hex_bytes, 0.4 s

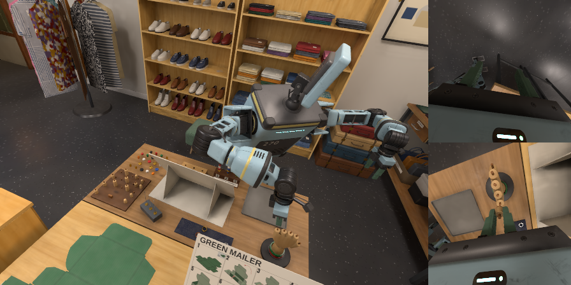R 321 696 456, 16 98 -6, -40 1 -92, 15. L 883 689 766, 0 100 -1, -10 -1 -99, 71. Base. Camera 1703, 6 60 80, 100 -10 0

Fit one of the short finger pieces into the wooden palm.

7F08078AC7EB8127FCFFF8008008008008008005B6800800800
